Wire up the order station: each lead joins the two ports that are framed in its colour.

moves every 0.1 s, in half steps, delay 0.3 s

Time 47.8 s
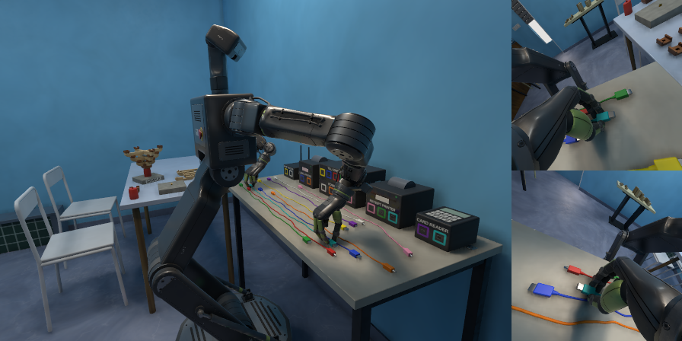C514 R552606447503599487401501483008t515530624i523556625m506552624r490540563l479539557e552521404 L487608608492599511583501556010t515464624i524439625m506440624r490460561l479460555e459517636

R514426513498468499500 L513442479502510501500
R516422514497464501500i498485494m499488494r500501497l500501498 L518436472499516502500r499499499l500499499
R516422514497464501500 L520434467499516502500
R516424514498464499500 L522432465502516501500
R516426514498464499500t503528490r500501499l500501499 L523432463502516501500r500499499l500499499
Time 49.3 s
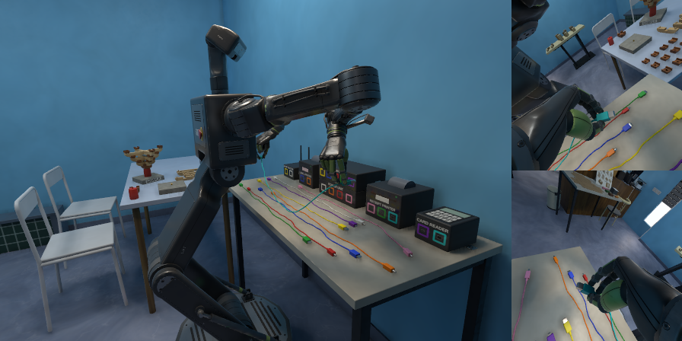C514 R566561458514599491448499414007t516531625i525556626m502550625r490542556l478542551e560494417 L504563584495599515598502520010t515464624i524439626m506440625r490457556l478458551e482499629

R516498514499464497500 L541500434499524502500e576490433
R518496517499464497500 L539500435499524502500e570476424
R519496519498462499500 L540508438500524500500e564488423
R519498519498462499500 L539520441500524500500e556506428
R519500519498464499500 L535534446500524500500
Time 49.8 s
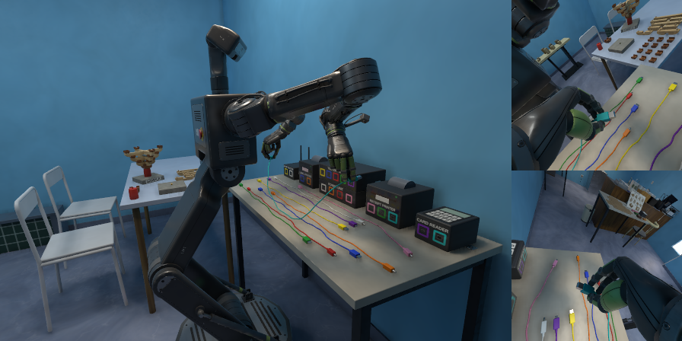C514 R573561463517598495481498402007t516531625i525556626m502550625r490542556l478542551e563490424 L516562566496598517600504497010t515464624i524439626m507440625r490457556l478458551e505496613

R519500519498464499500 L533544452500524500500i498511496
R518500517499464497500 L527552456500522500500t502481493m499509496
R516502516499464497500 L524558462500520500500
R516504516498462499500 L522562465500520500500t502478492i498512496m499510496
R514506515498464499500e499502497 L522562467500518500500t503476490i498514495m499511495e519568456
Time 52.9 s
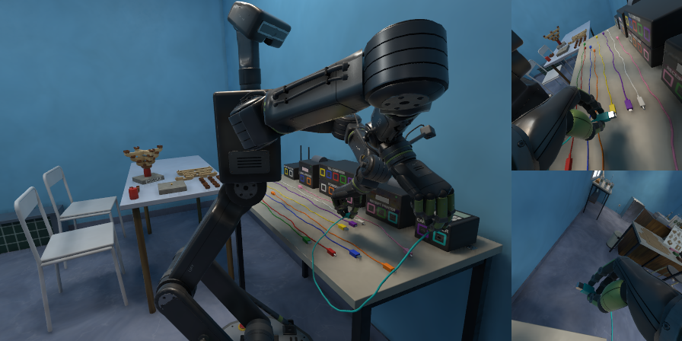C514 R589565378518598499518496402007t516531625i525556626m502550625r490542556l478542551e548491345 L572592457510598516559507419009t515464624i524439626m506441625r490457556l478458551e579523500

R496496505
hold
hold
hold
hold
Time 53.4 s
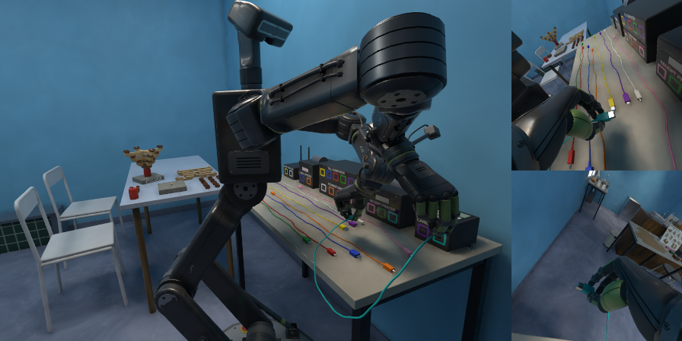C514 R588564376518598497516494402007t516531625i525556626m502550625r490542556l478542551e545491340 L572592454511598515557506418009t515464624i524439626m506441625r490457556l478458551e582523494

R498496506i495484494r500501500
hold
hold
Ri496482493
R500498500
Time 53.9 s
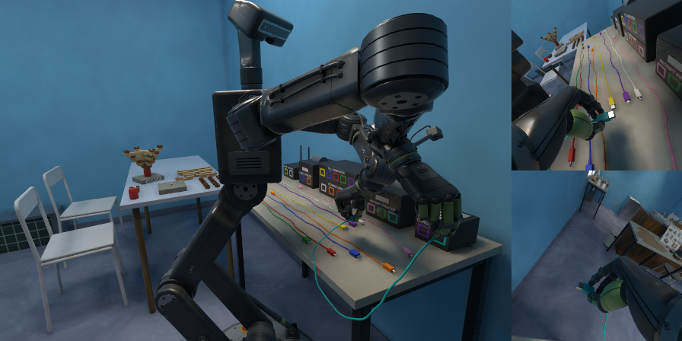C514 R589565374518598498516495401007t516532625i525557627m502550625r490542556l478542551e545491339 L573592453511598516557507418009t515464624i524439626m506441625r490457556l478458551e582523493

R518496498 L497502501
R541496497m502495498 L497504501498502499500e497516501
R566496497i498489495 L497506501e497522503
R571496497t499496503i501499500m502508504r500497510l501497509 L497504501e497518503
R539496498
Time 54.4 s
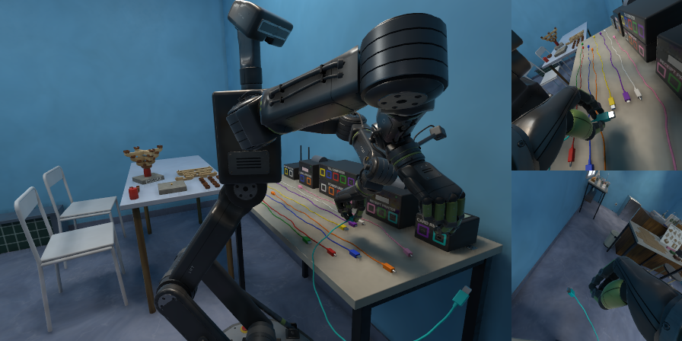C514 R591564374518598498516495401000t516544621i522551625m504543621r490543556l478542551e545491339 L572593453511598515557507418009t515464624i524439626m506441625r490457556l478458551e582524493

Rt498498502
R496496501499502497500t498500502l500500502
Rt498501500i499497499m500500501r500501499l500501499
Rr500500497l501500498 L499498502
Rt499502499i499496499l501500497 L499498502
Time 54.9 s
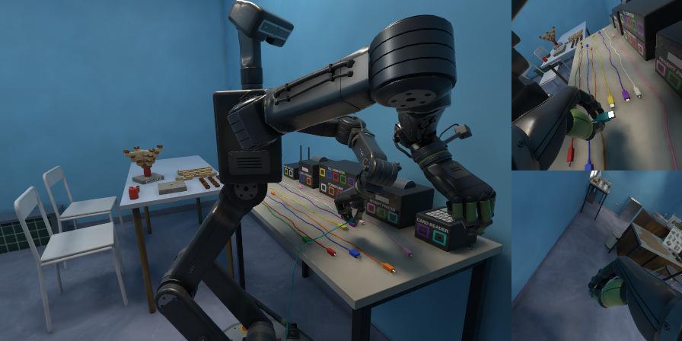C514 R603564373518598498516495401000t517542624i524552626m506549624r490540566l479539560e549491343 L572594453511598515556506418009t515464624i524439626m506441625r490457556l478458551e581527494

Rr500500497l500500497
Rt499503499
Rr500501498l500501498
hold
Rr500501499
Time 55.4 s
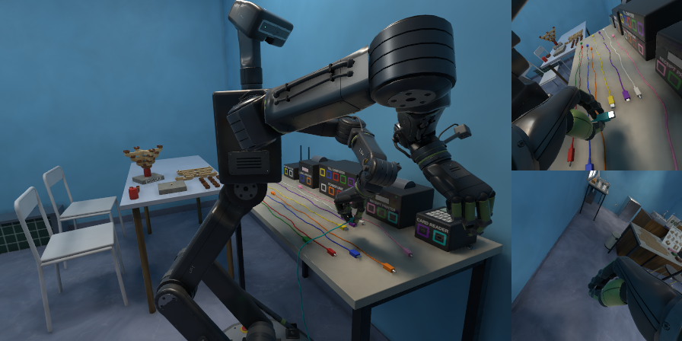C514 R603564373519598497515494401000t516541624i524551626m506548625r490540562l479539556e549491343 L572593453511598515556506418009t515464624i524439626m506441625r490457556l478458551e581527494

hold
hold
hold
hold
hold
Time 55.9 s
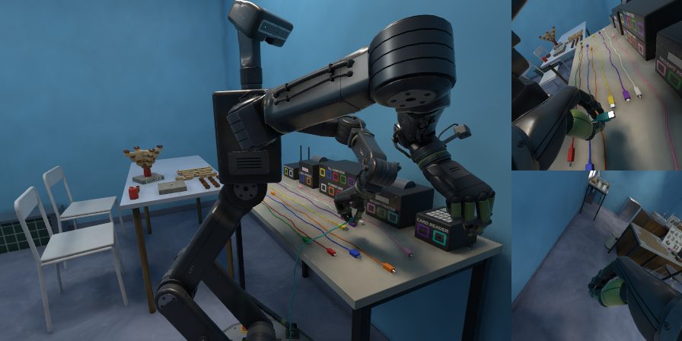C514 R603564373519598497515494401000t516542624i524551626m506548625r490541561l479540555e549491343 L572593453511598515556506418009t515464624i524439626m506441625r490457556l478458551e581527493

hold
hold
hold
hold
hold
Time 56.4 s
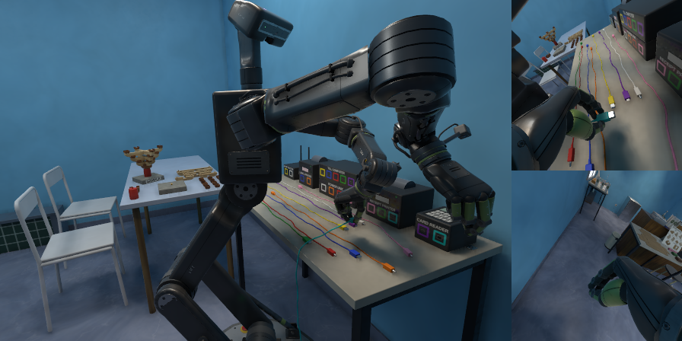C514 R603564373519598497515494401000t516542624i524551626m506548625r490541561l479540555e549491343 L572593453511598515556506418009t515464624i524439626m506441625r490457556l478458551e581527493

hold
hold
hold
hold
hold
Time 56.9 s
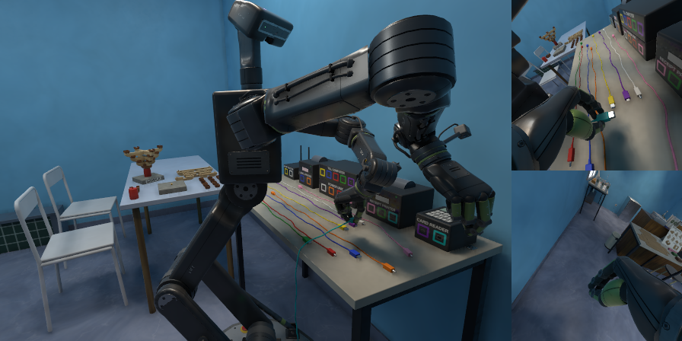C514 R603564373519598497515494401000t516542624i524551626m506548625r490541561l479540555e549491343 L572593453511598515556506418009t515464624i524439626m506441625r490457556l478458551e581527493

hold
R501514498499500502500
R506534494499500504500 Le497514501
R511554487499500504500 L499500502
R514568484498500506500 L499502502499502502500e496516505
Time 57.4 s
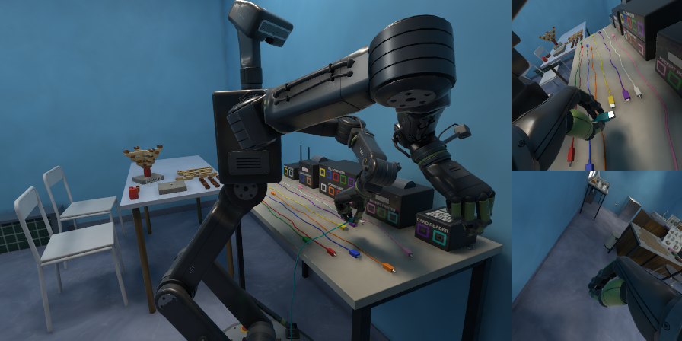C514 R603564373519598497515494401000t516542624i524551626m506548625r490541561l479540555e549491343 L572593453511598515556506418009t515464624i524439626m506441625r490457556l478458551e581527493

R513568486498500506500 Le497512503
R510558489496500505500e515546505 L497498503500500500500
R507542492e508542501
R504528493499500502500
R501512498
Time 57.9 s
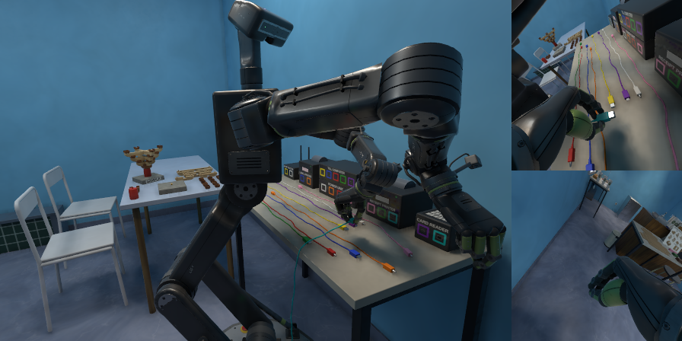C514 R606581368513599496516493401000t516542624i524551626m506548625r490541561l479540555e554498345 L572594453510598514556506417009t515464624i524439626m506441625r490457556l478458551e581530494

hold
L499498502
hold
hold
hold
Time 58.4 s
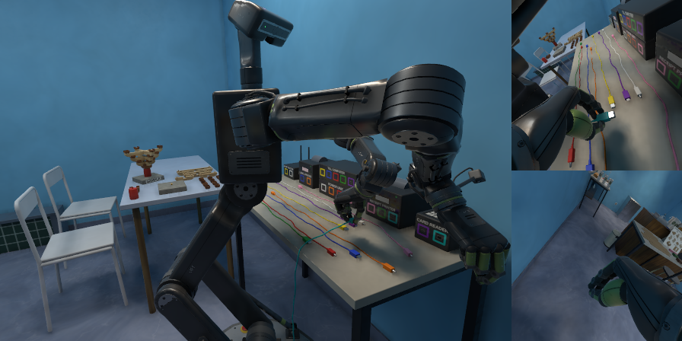C514 R607587367512599495516493401000t516542624i524551626m506548625r490541561l479540555e555504345 L572594453511598515556506417009t515464624i524439626m506441625r490457556l478458551e581530494

R499496504
hold
hold
hold
hold
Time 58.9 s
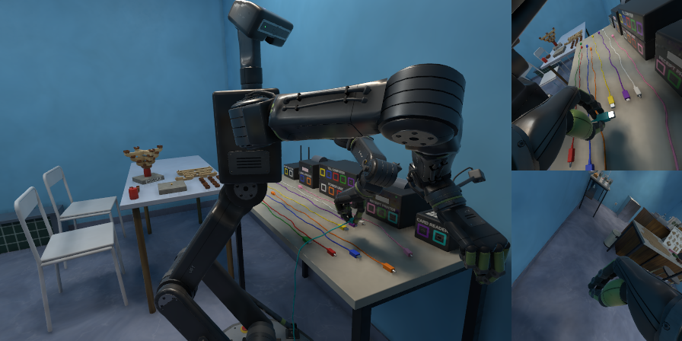C514 R607587367512599495516493401000t516542624i524551626m506548625r490541561l479540555e555504345 L572594453511598515556506417009t515464624i524439626m506441625r490457556l478458551e581530494

hold
hold
hold
hold
hold
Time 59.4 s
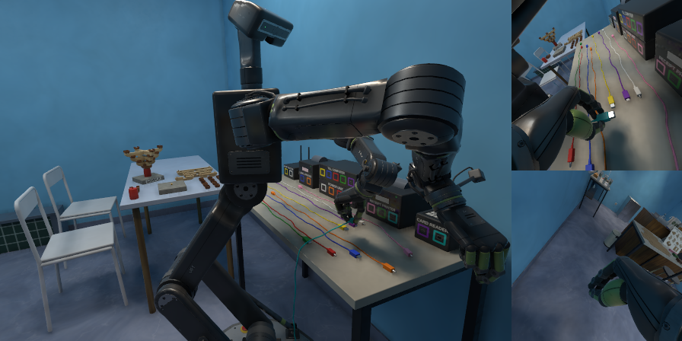C514 R607587367512599495516493401000t516542624i524551626m506548625r490541561l479540555e555504345 L572594453511598515556506417009t515464624i524439626m506441625r490457556l478458551e581530494

hold
hold
hold
hold
hold
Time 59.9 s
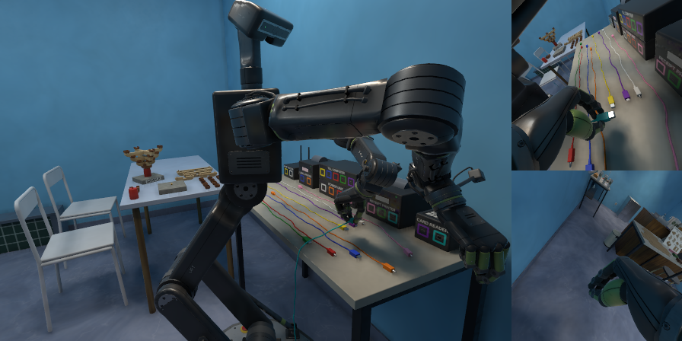C514 R607587367512599495516493401000t516542624i524551626m506548625r490541561l479540555e555504345 L572594453511598515556506417009t515464624i524439626m506441625r490457556l478458551e581530494

hold
hold
hold
hold
hold
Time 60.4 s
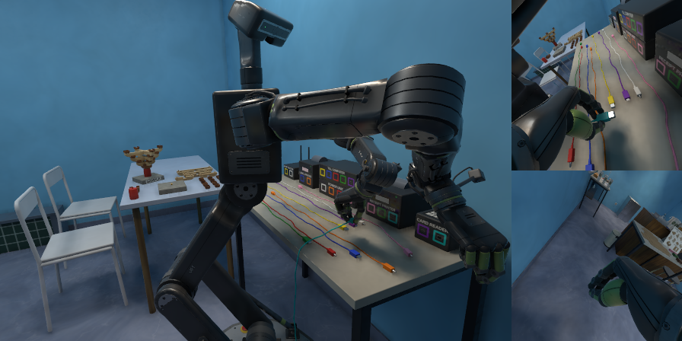C514 R607587367512599495516493401000t516542624i524551626m506548625r490541561l479540555e555504345 L572594453511598515556506417009t515464624i524439626m506441625r490457556l478458551e581530494

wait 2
L515504511
L537510521
L559518533
L571522539e507488517
L573520540e508478509
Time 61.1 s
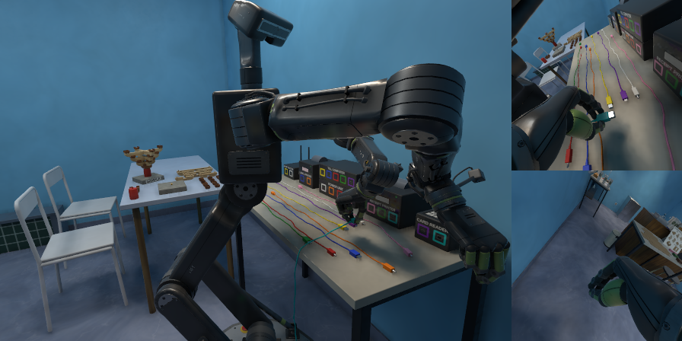C514 R607587367512599495516493401000t516542624i524551626m506548625r490541561l479540555e555504345 L575595454511598515556506417009t515464624i524439626m506441625r490457556l478458551e581530495

L567516533e505482504
L553510524e503488499
L538506519e502494494
L525502513
L516502510
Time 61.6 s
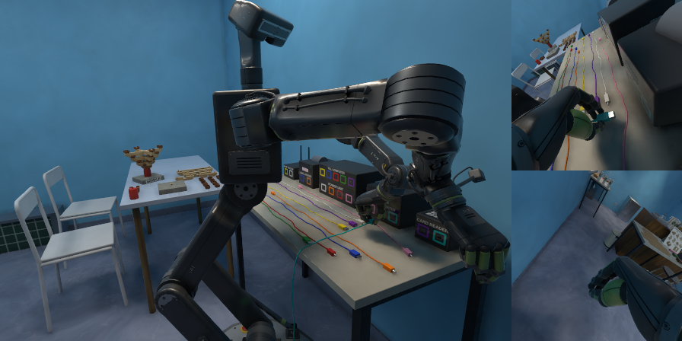C514 R607587367512599495516493401000t516542624i524551626m506548625r490541561l479540555e555504345 L594601463510598515556506417009t515464624i524439626m506441625r490457556l478458551e582527499

L508500507
hold
hold
hold
hold
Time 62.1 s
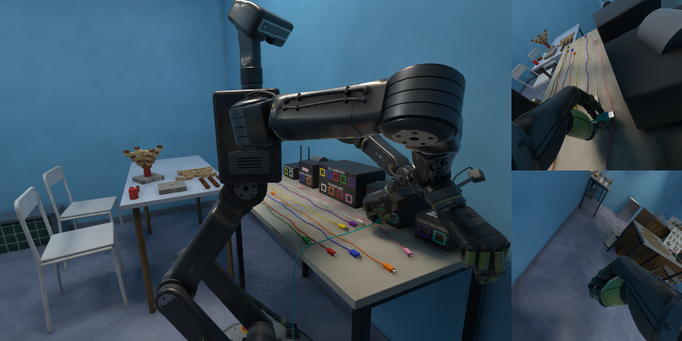C514 R607587367512599495516493401000t516542624i524551626m506548625r490541561l479540555e555504345 L599602466511598514556506417009t515464624i524439626m506441625r490457556l478458551e583526499

hold
hold
L499498504
hold
hold
L497498501
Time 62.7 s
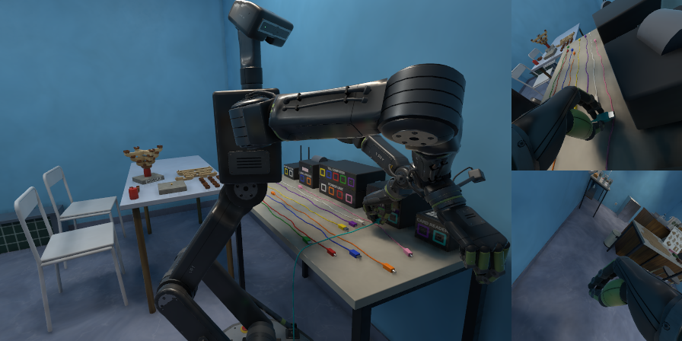C514 R607587367512599495516493401000t516542624i524551626m506548625r490541561l479540555e555504345 L599601466511598515556506417009t515464624i524439626m506441625r490457556l478458551e583526499

L499498502
L508500507
L517500512
L520500515
L523498514
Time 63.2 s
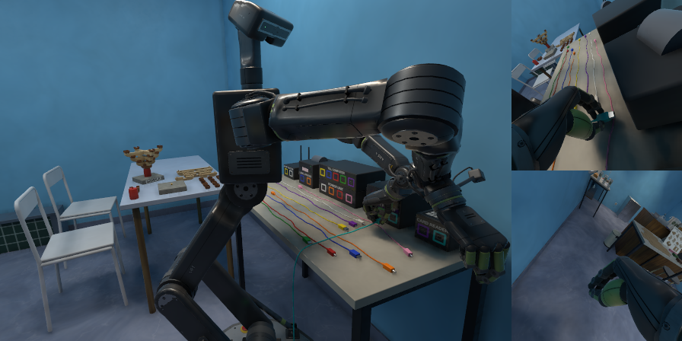C514 R607587367512599495516493401000t516542624i524551626m506548625r490541561l479540555e555504345 L600602466511598515556506417009t515464624i524439626m506441625r490457556l478458551e583526499

L520498511
L513498506
L508496503
L502494501e499508496
L502492501501500498500
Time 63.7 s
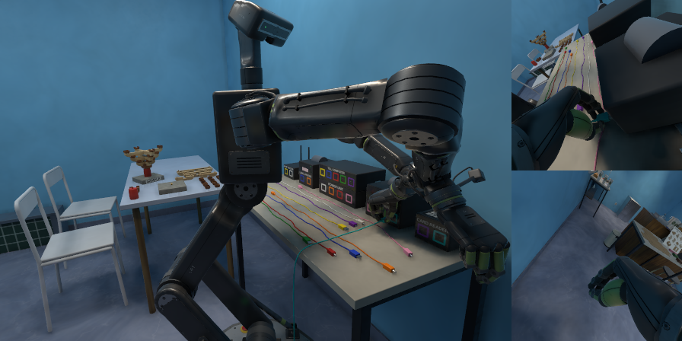C514 R607587367512599495516493401000t516542624i524551626m506548625r490541561l479540555e555504345 L605602469511598515556506417009t515464624i524439626m506441625r490457556l478458551e583526499

L502494501
L502496501
L503498503
L504498506
L506498506
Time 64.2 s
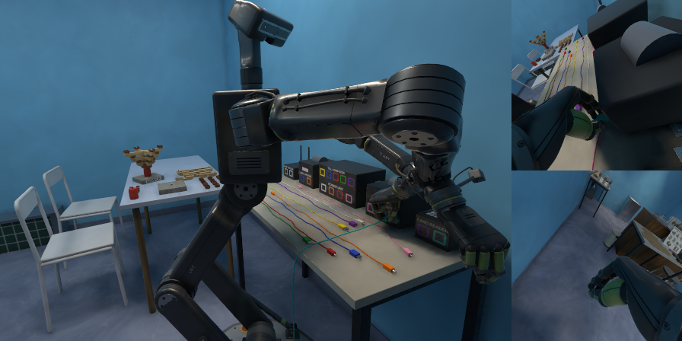C514 R607587367512599495516493401000t516542624i524551626m506548625r490541561l479540555e555504345 L607601468511598515556506417009t515464624i524439626m505441625r490457556l478458551e582526499

hold
L504498506
hold
hold
L509496505
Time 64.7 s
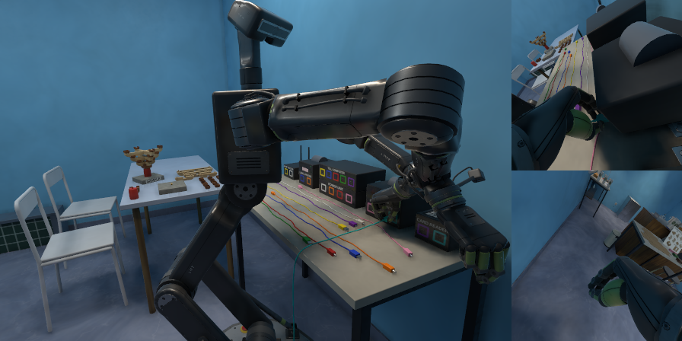C514 R607587367512599495516493401000t516542624i524551626m506548625r490541561l479540555e555504345 L607601469511598515556506417009t515464624i524439626m505441625r490457556l478458551e582526499

L513496504e497510495
L515494505e497512495
L515494505501500498500e497510495
L517496506e498508493
L519496506e498508493
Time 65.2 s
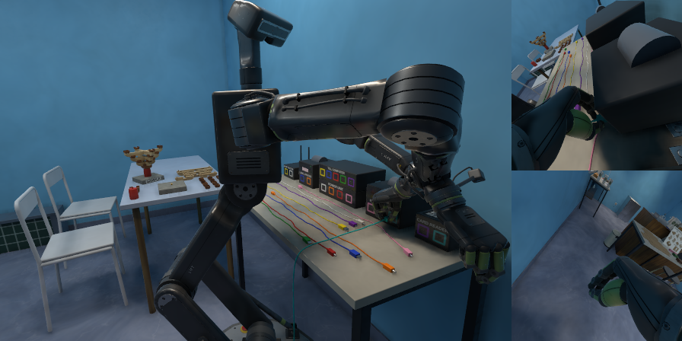C514 R607587367512599495516493401000t516542624i524551626m506548625r490541561l479540555e555504345 L608601469510598515556507417009t515464624i524439626m505441625r490457556l478458551e582527499

L518494508
L517496512
R501498503 L516496514
L516496514
Le503490499
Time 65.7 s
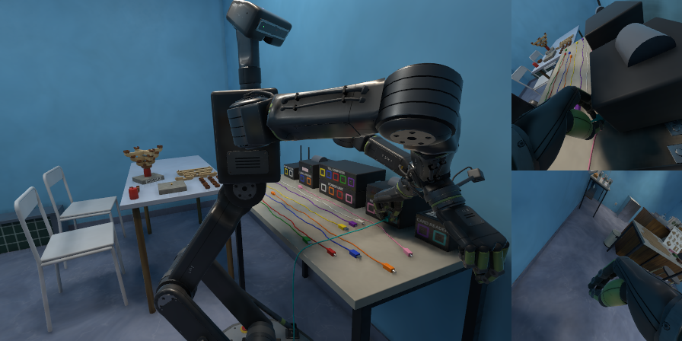C514 R607587367512599495516493401000t516542624i524551626m506548625r490541561l479540555e555504346 L609601468509599515556507417009t515463624i524438626m505440625r490457556l478458551e581530498

hold
hold
hold
L511492510
L507492511e506486502
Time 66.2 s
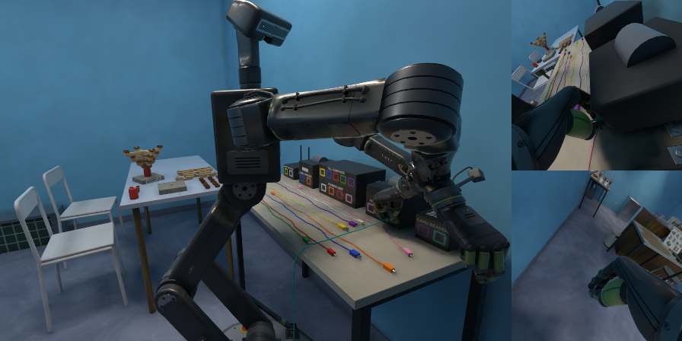C514 R607587367512599495516493401000t516542624i524551626m506548625r490541561l479540555e555504346 L609601469509599514556507417009t514463624i524438626m504440625r490457556l478458551e582529499

L511492512
L516494516
L518494517
L518494515
L519494513
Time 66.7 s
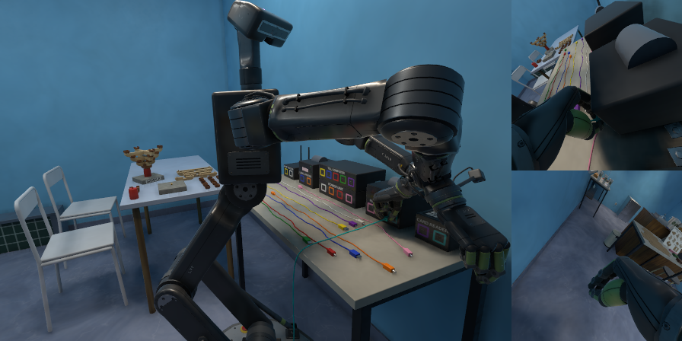C514 R607587367512599495516493401000t516542624i524551626m506548625r490541561l479540555e555504346 L609601469509599514555507417009t513463624i524439626m505439625r490457556l478458551e582528499

L520492511
L518492508
L518490508
hold
hold
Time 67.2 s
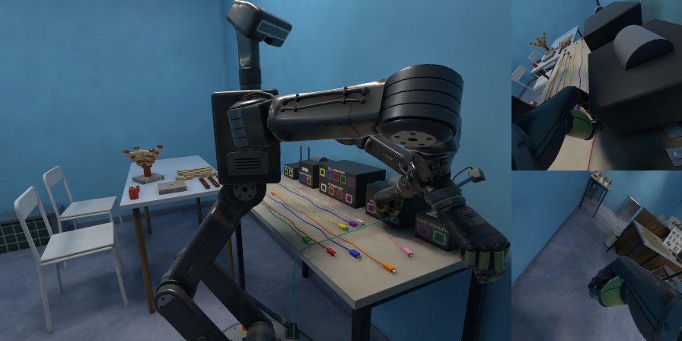C514 R607587367512599495516493401000t516542624i524551626m506548625r490541561l479540555e555504345 L609601470509599514555507417009t513463624i524439626m504439626r490457556l478458551e582528499

hold
L504494506501500496500t505479491i498514495m501512495r500500501l500500501
L495496503501500498500t503491496i499506497m501504497r500501504l501501503
L495496503500500500500t502506500i499496499m501496499r500502508l501502507
L496494501t501511500i500493499m501492500r500501505l500502505
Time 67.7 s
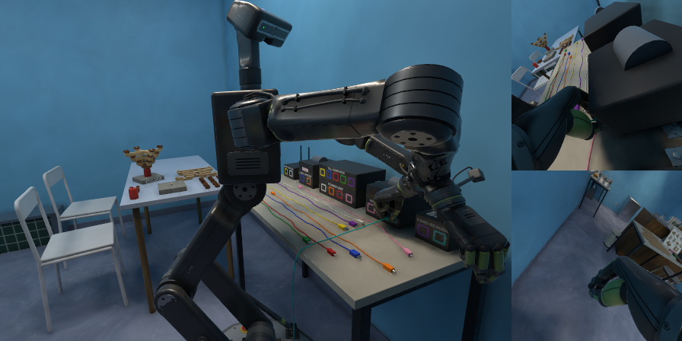C514 R607587367512599495516493401000t516542624i524551626m506548625r490541561l479540555e555504346 L610601470509599514556507417009t513463624i524439626m504439626r490457556l478458551e582528498

L494486500t502511501i499493500m501491501l500501503
L490478499m501493501r500500502l500500502e504480499
L478470497t500503500m501498500e506464502
L465464499m500501500e508458509
L441464507t500499500r500500502l501500501e509450524
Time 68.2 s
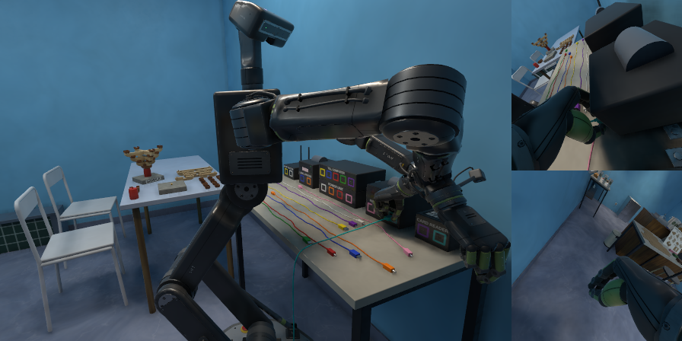C514 R607587367512599495516493401000t516542624i524551626m506548625r490541561l479540555e555504345 L609600470509599515556507417024t515472624i524433625m506433625r490459562l478461557e583527499

L417468520499500502500t500499500e508454539
L417476546i500501500l500500501
L430484569r500501501
L444492584499500504500e498476582
Re500506500 L454496592e493464578
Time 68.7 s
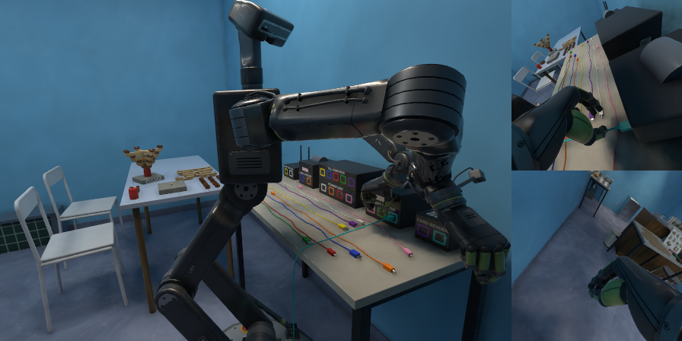C514 R607587367512599495516493401000t516542624i524551626m506548625r490541561l479540555e555504345 L596591471509599515556507417028t515475624i523431625m506432625r490459565l479461559e585515505

L457498595e486470578
L457498595499498502500
L455498595
L456496593
L454498592501500503500
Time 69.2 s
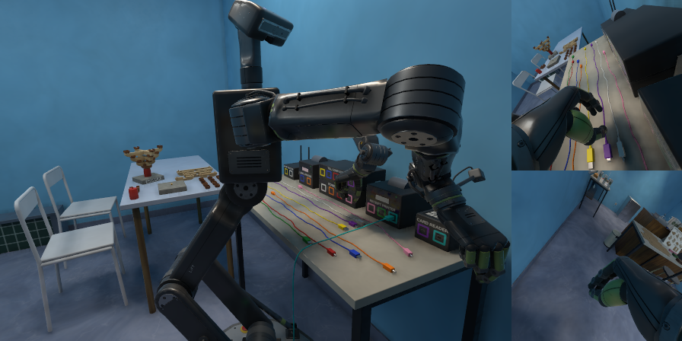C514 R607587367512599495516493401000t516542624i524551626m506548625r490541561l479540555e555504345 L581589493508599514555507417027t515474624i523432625m506432625r490460566l478461559e583507527

L452498591e453504588
L451498589499498502500e445504589
L447496588499498502500e438498583
L447496588
L450498586501500503500
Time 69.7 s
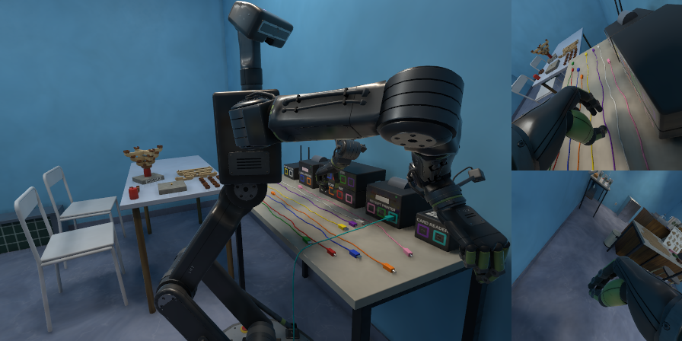C514 R607587367512599495516493401000t516542624i524551626m506548625r490541561l479540555e555505345 L569589518506599513556507417027t515474624i523432625m506432625r490460566l478461559e573505552

L452496579
L459496566499500502500e408520566
L467496548e419524553
L476496534e440522533
L488496517e470514513
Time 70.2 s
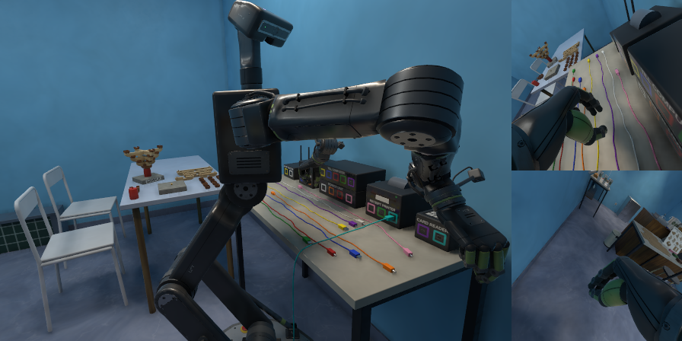C514 R607587367512599495516493401000t516542624i524551626m506548625r490541561l479540555e555504345 L556588542504599512556508418027t515474624i523432625m506432625r490460566l478461559e552505575

hold
hold
hold
hold
hold
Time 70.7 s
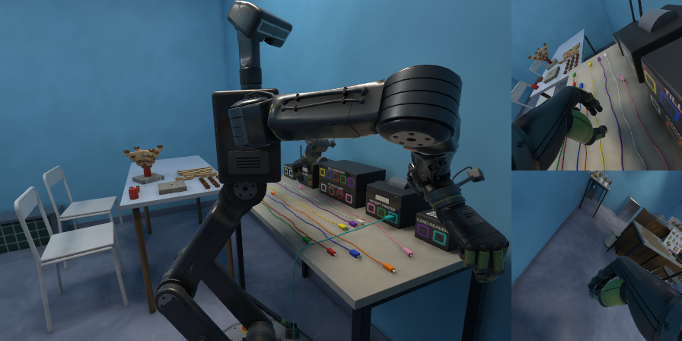C514 R607587367512599495516493401000t516542624i524551626m506548625r490541561l479540555e555505345 L551588550504599512556508418027t515474624i523432625m506432625r490460566l478461559e538509583

hold
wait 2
R495498520500498500500t499501499i500499499m500502500
R491498545503496499500t499494500i501506500m500509501r500500502l500500502
R488498574503494499500t499486501i501515501m501518501l500499504 L498500499
R486498592502494501500t499483501i501516501m500518501e541502548
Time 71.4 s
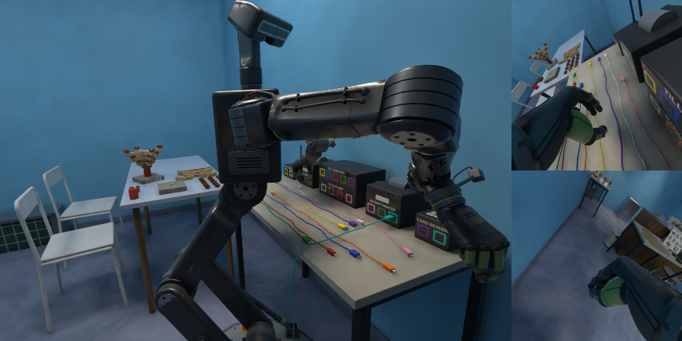C514 R607587368512599495516493401000t516542624i524551626m506548625r490541561l479540555e555504345 L551588550504599512556508418027t515474624i523432625m506432625r490460566l478461559e538509583

R483500600502494501500i499513500m500513500r500500502e547502560
R483498600503494499500r500500502l501500501
R483498600504494499500r500500502
R481502599504494501500r500500502
R483498600503494499500
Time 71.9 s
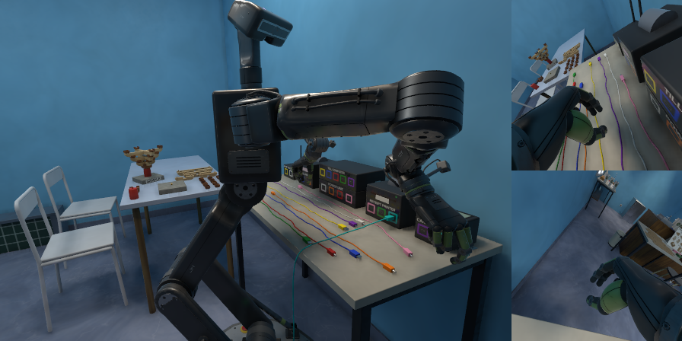C514 R604586391512599497521494402028t515525625i524568626m506568625r490541564l478539559e564505356 L551588550504599512556508418027t515474624i523432625m506432625r490460566l478461559e538509583

R483498600503494499500r500499501
R484498598
R484498598504496501500
R484498598504494499500
R484498596503494499500
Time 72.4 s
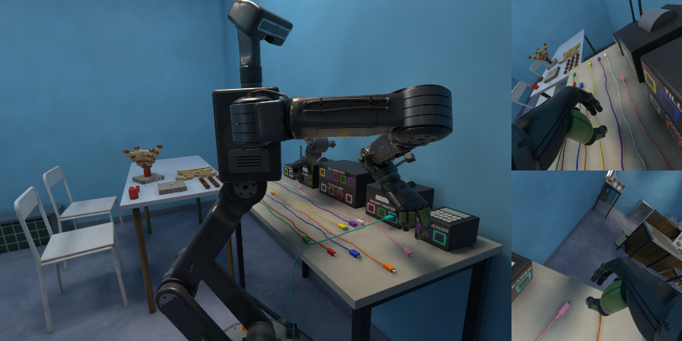C514 R600586419513599499526496404030t515524625i524569626m506569625r490540566l479539559e574509375 L551588550504599512556508418027t515474624i523432625m506432625r490460566l478461559e539509582

R484498598503494499500
R482498595504492499500e502524583
R483498587504492499500e496542568
R488496574503494499500e492548554
R490496554503496499500e490544541
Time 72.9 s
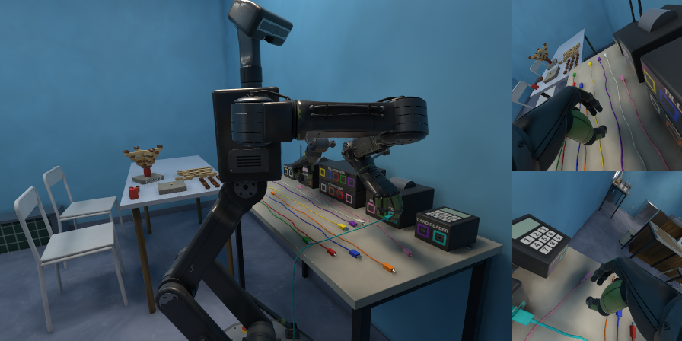C514 R597586446513599502531498405030t515524625i524569626m506569625r490540566l479539559e578513399 L551588550504599512556508418027t515474624i523432625m506432625r490460566l478461559e539509582

R492498535503496499500e491536527
R496498518e495518515
Re498506506
hold
hold
